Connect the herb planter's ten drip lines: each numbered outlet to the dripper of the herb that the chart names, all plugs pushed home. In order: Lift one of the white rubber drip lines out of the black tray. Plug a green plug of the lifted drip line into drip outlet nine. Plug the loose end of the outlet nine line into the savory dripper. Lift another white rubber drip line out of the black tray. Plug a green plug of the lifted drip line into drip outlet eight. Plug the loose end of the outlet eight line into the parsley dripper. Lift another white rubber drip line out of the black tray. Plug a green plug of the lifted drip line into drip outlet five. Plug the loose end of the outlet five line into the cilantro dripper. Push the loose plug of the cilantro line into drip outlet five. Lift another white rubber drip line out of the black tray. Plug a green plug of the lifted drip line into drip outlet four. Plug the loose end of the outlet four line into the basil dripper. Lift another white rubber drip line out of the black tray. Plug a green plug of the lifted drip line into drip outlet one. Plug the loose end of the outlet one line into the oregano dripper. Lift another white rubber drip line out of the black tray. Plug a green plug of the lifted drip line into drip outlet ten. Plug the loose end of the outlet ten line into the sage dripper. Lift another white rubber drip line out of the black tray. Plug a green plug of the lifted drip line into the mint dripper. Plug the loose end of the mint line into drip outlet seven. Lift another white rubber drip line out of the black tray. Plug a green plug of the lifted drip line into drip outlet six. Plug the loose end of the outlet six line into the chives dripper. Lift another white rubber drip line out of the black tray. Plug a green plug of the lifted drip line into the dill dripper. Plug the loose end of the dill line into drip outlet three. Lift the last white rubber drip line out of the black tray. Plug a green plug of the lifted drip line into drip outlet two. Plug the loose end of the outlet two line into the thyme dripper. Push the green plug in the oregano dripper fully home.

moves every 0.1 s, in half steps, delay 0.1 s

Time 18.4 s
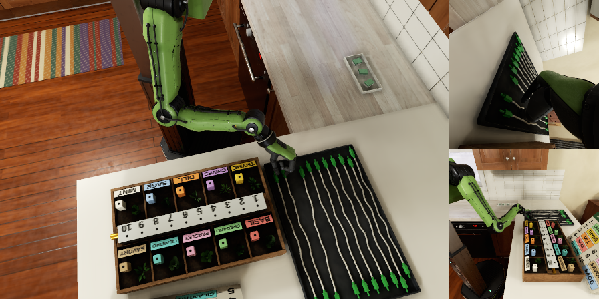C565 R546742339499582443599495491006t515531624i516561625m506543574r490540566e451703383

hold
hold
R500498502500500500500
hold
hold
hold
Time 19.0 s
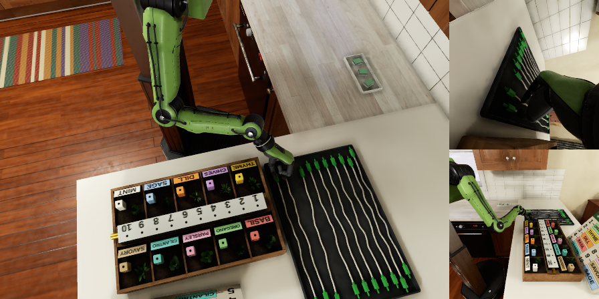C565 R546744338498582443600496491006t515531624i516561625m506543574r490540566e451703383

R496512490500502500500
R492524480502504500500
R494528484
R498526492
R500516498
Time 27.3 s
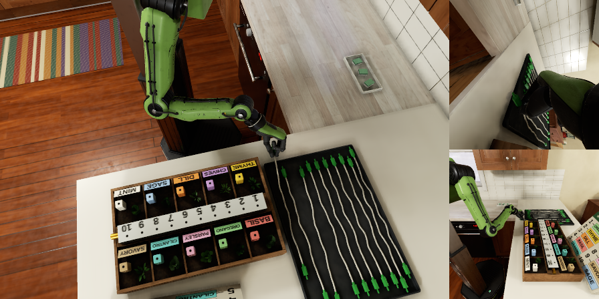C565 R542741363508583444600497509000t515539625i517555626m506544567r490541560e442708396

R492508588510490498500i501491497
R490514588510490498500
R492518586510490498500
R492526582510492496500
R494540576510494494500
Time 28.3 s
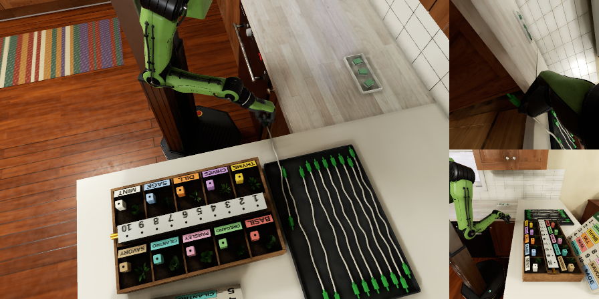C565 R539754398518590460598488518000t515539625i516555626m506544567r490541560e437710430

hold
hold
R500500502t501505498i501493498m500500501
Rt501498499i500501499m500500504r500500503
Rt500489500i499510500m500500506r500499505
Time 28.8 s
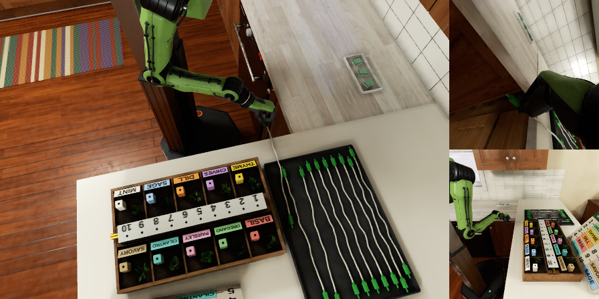C565 R539755398518590460598488518000t515538625i516554626m506544568r490541560e437710431

Rt500487500i499514500m500500506r500499506
Rt500488500i499513500m500499503
Rt500494500m500500502
hold
hold
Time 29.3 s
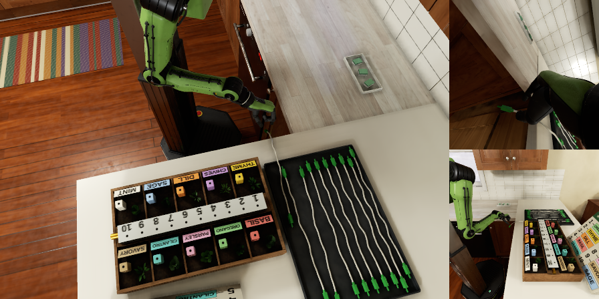C565 R539755398518590460598488518016t515525625i515569626m507543574r490540566e437710431

hold
Ri500499500
hold
hold
R504504498504504502500
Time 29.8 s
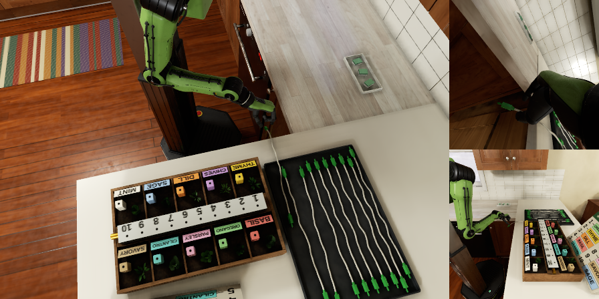C565 R539755398518590460598488518016t515525625i515568626m507544574r490540566e437710431

R508512496512508510500
R512516494518514518500
R514516492520518522500
R514514490520520522500
R512510490521520524500
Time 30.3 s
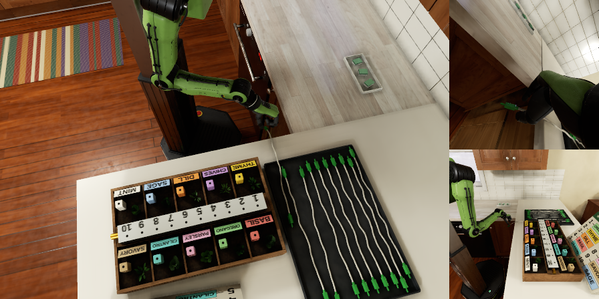C565 R541759397501596473600501504016t515525625i515568626m507544574r490540566e446713426

R508506490518520522500
R506502490514520520500
R506500492512518516500
R506498494508514514500
R502498496506508508500
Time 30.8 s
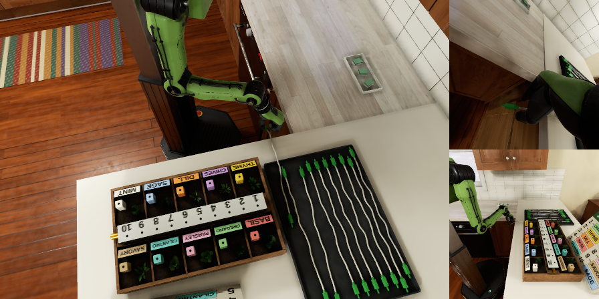C565 R542759395481597488598518489016t515525625i515568626m507544574r490540566e457714420

R500498498502504504500
hold
hold
hold
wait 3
R502502508504502504500
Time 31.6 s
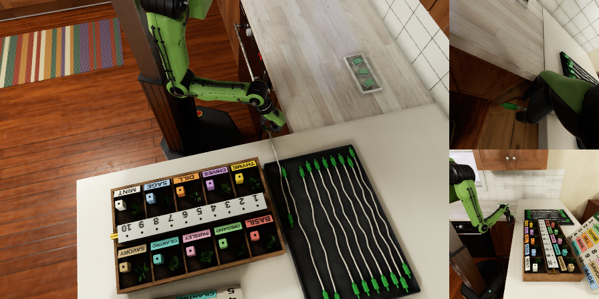C565 R542759395479597489597519487016t515525625i515568626m507544574r490540566e458714420

R502508514508506510500
R502514516510506512500
R500520514508506510500
R496524510504504506500
R492522504
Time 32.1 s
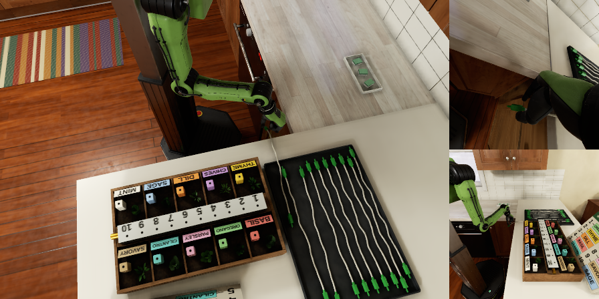C565 R542763399472596497595528484016t515525625i515568626m507544574r490540566e462714421

R494514500
hold
hold
R500500500
hold
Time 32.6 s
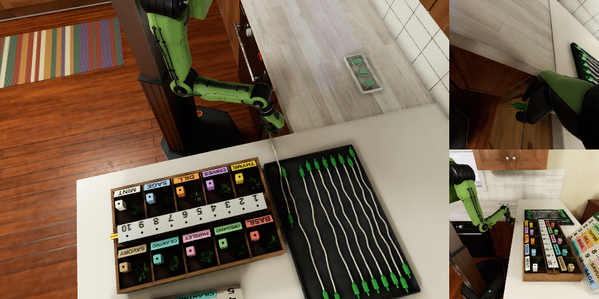C565 R541765399471596497595528484016t515525625i515568626m507544574r490540566e461714421

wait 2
Rt500506500i500494500
hold
R500498500t500506500i500494500
Rt500505500i500494500
Rt500505500i501494500
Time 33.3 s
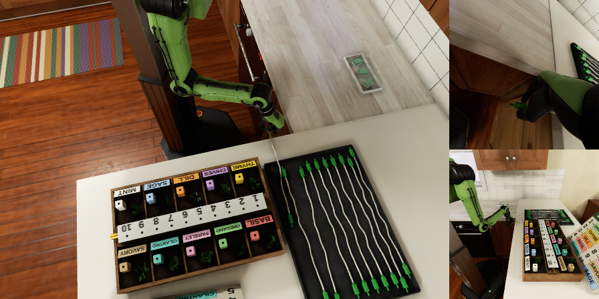C565 R541765399471596497595528484007t515531625i515562626m507544574r490540566e461714421

Rt500505500i501494500
R502500500t500502500
Rt501505498i501494498m500500499r500500499
Rt501510496i501490496m500500497r500500497
Rt502513495i502489495
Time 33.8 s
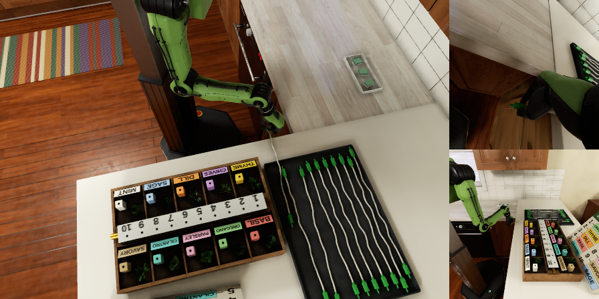C565 R541765399471596497595528484002t515533625i516557626m507544574r490540566e461714421

Rm500500497r500500497
Ri502489496m500500497r500500497
Rt501512497m500500497
Rm500500497r500500497
hold
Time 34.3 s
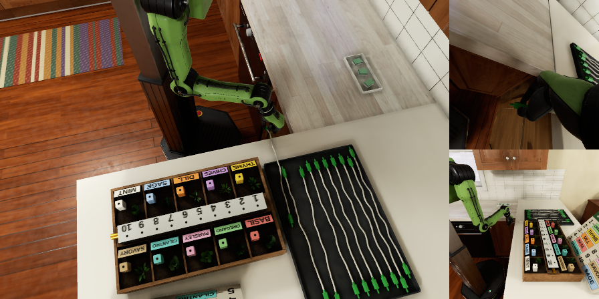C565 R541765399471596497595528484001t515534624i516557625m507544569r490540561e461714421

Rm500500497r500501497
hold
R502486500t502517494i503483494m500500497r500501498
R504460500t502519493i503481493m500500497r500501498
R506430498
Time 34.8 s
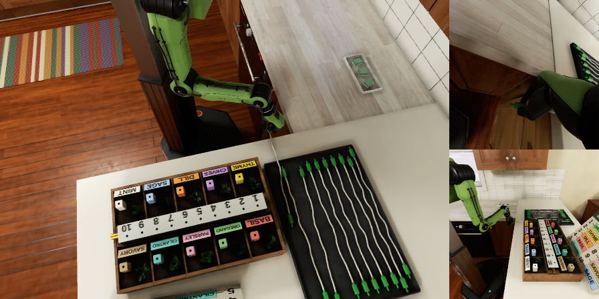C565 R541763399471596497595528484001t515535624i517557626m507544565r490541557e462714421

R504410500m500501498r500501499
R502400500498498496500t503519493r500501499
R504400498494494488500
R508416496490492480500
R514438496487490474500
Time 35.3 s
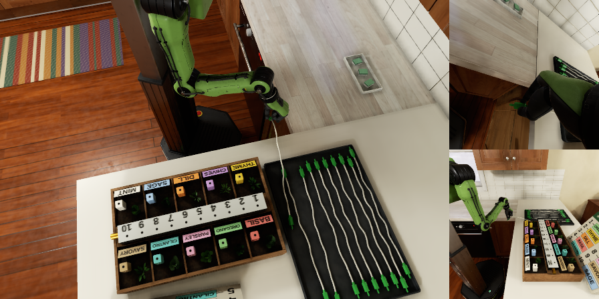C565 R543739398478597493597521486001t515535624i516557626m507545563r490543556e465714420

R520458496485488470500
R522466494483488468500
R522468494483488468500
R520468494483490468500
R518464494481490468500
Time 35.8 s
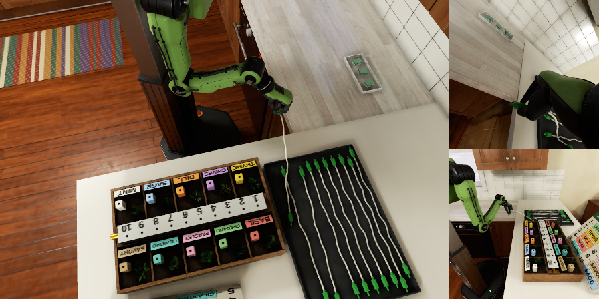C565 R549728396506597478600493495001t515535624i516557626m507545563r490543555e458714422

R516460494481490468500
R516456494481492468500
R514452494481494468500
R512448494481494466500
R512444492483496466500
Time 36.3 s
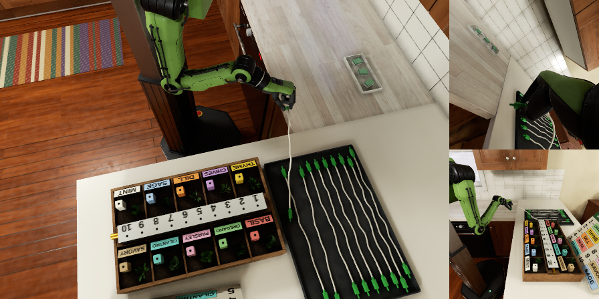C565 R554716393535586463593465506001t515535624i516557626m507545563r490543555e450713424

R512440492483496466500
R512438492485496464500
R510438494487498464500
R508434494487496464500
R506434496489496464500
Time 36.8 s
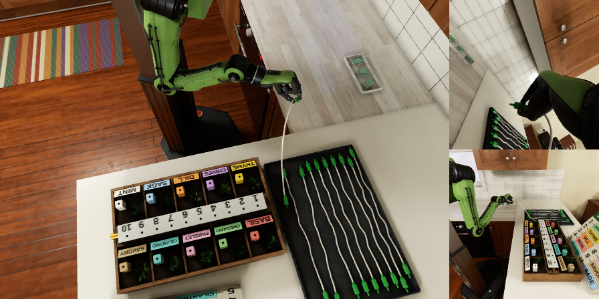C565 R558699391560565454578439516001t515535624i516557626m507545563r490543555e445713421

R506432498491496464500
R506432498491494464500
R504432500493492462500
R500432504495490462500
R496432508495490464500
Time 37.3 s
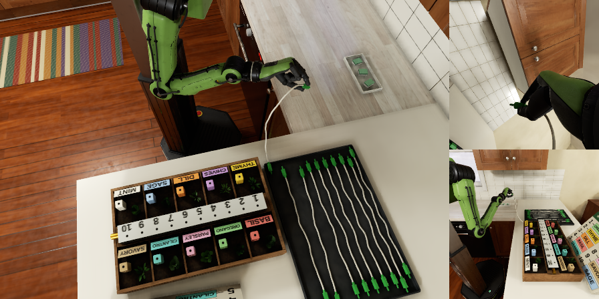C565 R560680391580538454553419525001t515535624i516557626m507545563r490543555e443712415

R492434510495488464500
R488436514495486466500
R478444518493484466500
R469452523493484466500
R459484525493484476500
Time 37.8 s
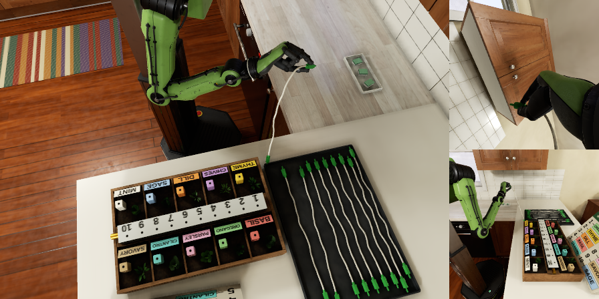C565 R557662395593508463522409534001t515535624i516557626m507545563r490543555e440710408

R447528527496486494500
R443564525496490510500
R446582517499498522500
R452588513499502528500
R454586511499502530500
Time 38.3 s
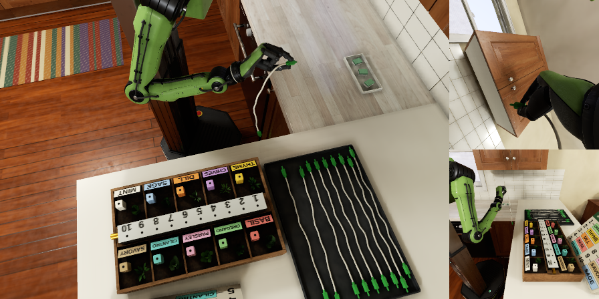C565 R543674401595511470522410538001t515535624i516557626m507545563r490543555e419702409

R456576511499502528500
R460562509501502522500
R472540507500502514500
R488518504500500508500
R498504502
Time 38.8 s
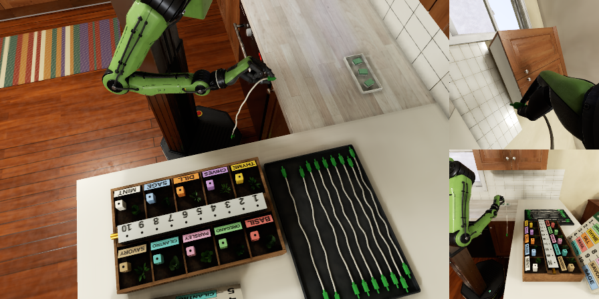C565 R533691403591529469539416538001t515535624i516557626m507545563r490543555e408695412

hold
hold
R500500500
hold
hold
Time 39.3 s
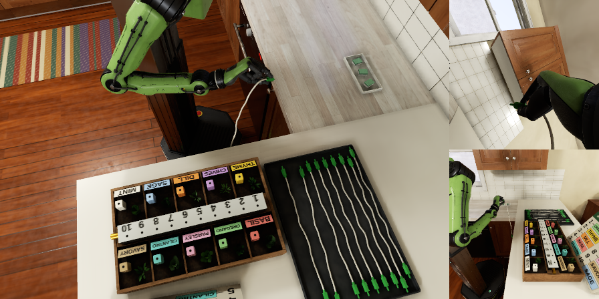C565 R533691403591529469540416538001t515535624i516557626m507545563r490543555e408695412

hold
hold
hold
hold
hold
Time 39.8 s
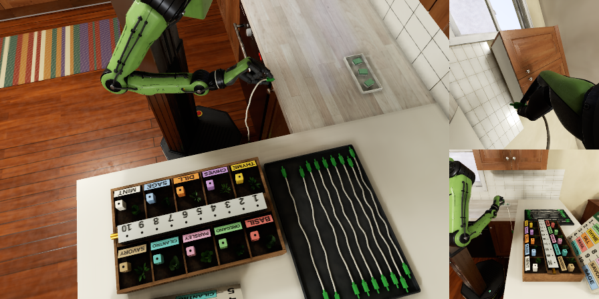C565 R533691403591529469540416538001t515535624i516557626m507545563r490543555e408695412

hold
Rt504518493
hold
hold
hold
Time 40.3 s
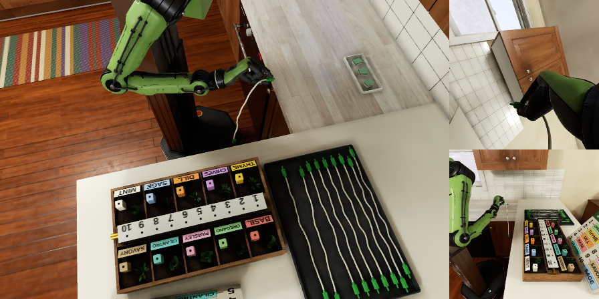C565 R533691403591529469540416538001t517535624i516557626m507545563r490543555e408695412

Rt500518494
hold
hold
hold
hold
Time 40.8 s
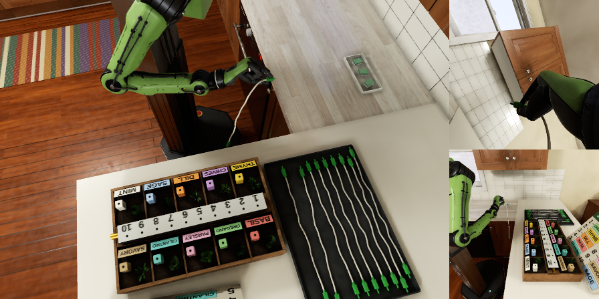C565 R533691403591529469540416538001t517535624i516557626m507545563r490543555e408695412

hold
hold
hold
hold
hold
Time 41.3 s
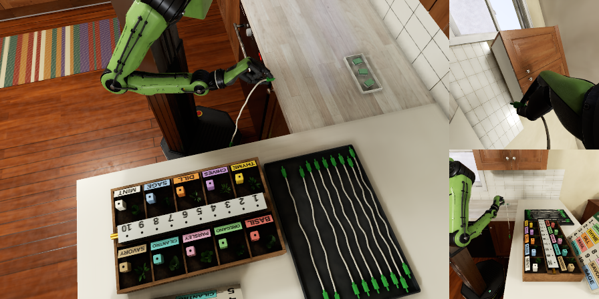C565 R533691403591529469540416538001t517535624i516557626m507545563r490543555e408695412

hold
hold
hold
hold
hold
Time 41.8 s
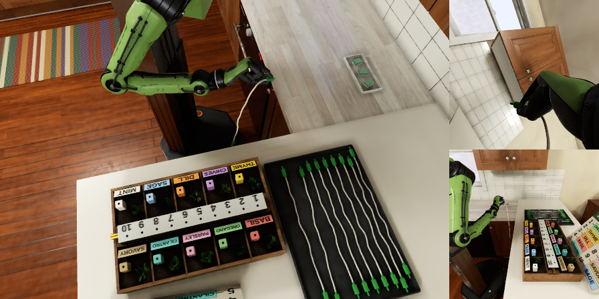C565 R533691403591529469540416538001t517535624i516557626m507545563r490543555e408695412

Rt499519493i503481492
hold
hold
hold
hold
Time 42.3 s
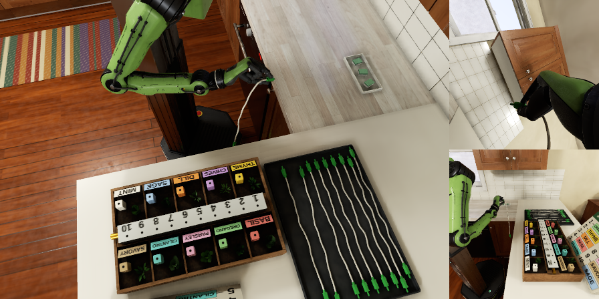C565 R533691403591529469540416538001t515535624i516557626m507545563r490543555e408695412

hold
hold
hold
hold
hold
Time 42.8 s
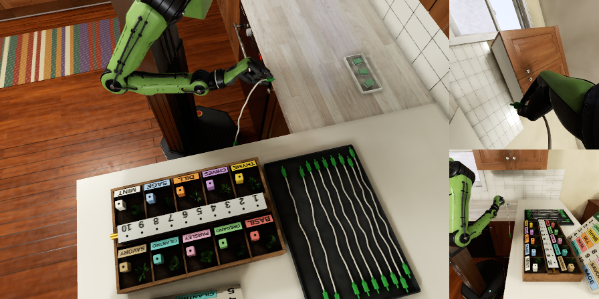C565 R533691403591529469540416538001t515535624i516557626m507545563r490543555e408695412

hold
hold
hold
hold
hold
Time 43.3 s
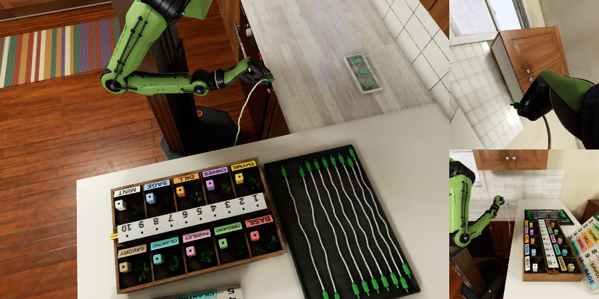C565 R533691403591529469540416538001t515535624i516557626m507545563r490543555e408695412

hold
hold
hold
hold
hold
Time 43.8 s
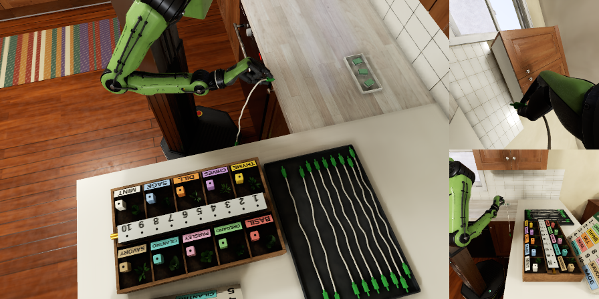C565 R533691403591529469540416538001t515535624i516557626m507545563r490543555e408695412

hold
hold
B500500495
B500500484
B500500470
B500500456
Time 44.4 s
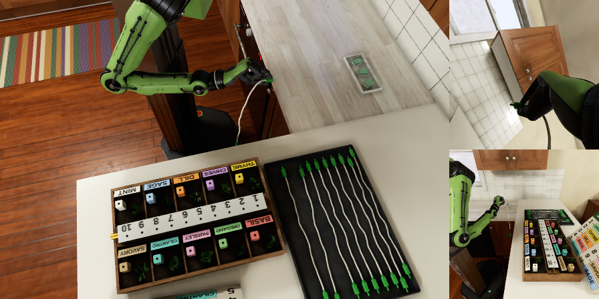C565 R532691401590529467541416537001t515535624i516557626m507545563r490543555e405695414

Rt502518494 B500500445
B500500436
B500500430
B500500425
B500500423
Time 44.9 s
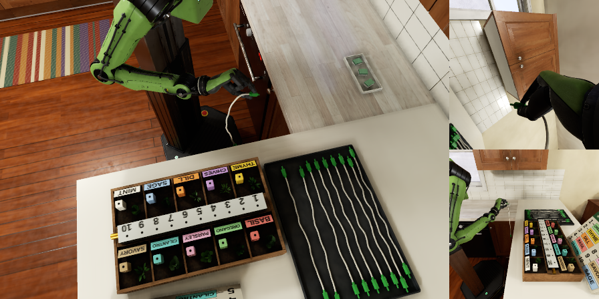C565 R515691386580529448548416527001t515534624i516557626m507545563r490543555e394695427

B500500423
B500500426
B500500432
B500500439
B500500449
